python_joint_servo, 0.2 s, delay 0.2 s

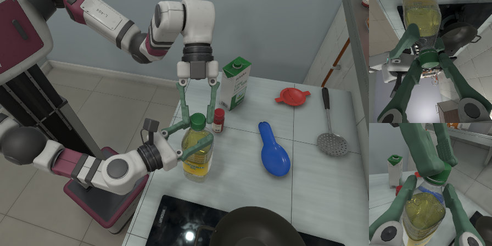R joints 51 -9 32 -87 50 -100, 602 140 267, 35 93 -8, 94 -35 0, 53. L joints 51 19 94 52 -103 -20, 600 141 321, 37 -55 -74, 82 57 -1, 35. Torso joints 887. Camera 782 -128 742, -38 46 -81, 81 58 -5
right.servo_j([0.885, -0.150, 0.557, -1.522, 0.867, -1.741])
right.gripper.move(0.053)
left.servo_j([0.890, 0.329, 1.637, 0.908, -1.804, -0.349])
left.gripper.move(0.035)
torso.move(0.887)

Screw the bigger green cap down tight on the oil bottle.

right.servo_j([0.882, -0.149, 0.548, -1.515, 0.876, -1.752])
right.gripper.move(0.049)
left.servo_j([0.913, 0.360, 1.609, 0.987, -1.819, -0.397])
left.gripper.move(0.000)
